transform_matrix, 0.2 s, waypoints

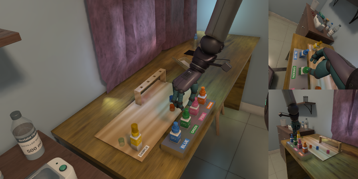R 401 58 153, 0 -1 -100, 49 87 -1, 23, tips 15 28 124, 24 66 125, 6 66 125, -10 40 66, -21 39 59. Base. Camera 157 647 635, 54 -65 -54, -81 -59 -9
matrix: -0.874 0.486 -0.004 0.401 0.486 0.874 -0.005 0.058 0.001 -0.006 -1.000 0.153; gripper: 0.023; thumb: 0.015 0.028 0.124; index: 0.024 0.066 0.125; middle: 0.006 0.066 0.125; ring: -0.010 0.040 0.066; little: -0.021 0.039 0.059
base: 0.000 0.000 0.000

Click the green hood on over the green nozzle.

matrix: -0.929 0.370 -0.002 0.401 0.370 0.929 -0.001 0.112 0.002 -0.002 -1.000 0.157; index: 0.024 0.066 0.126; middle: 0.006 0.065 0.125; little: -0.021 0.039 0.060
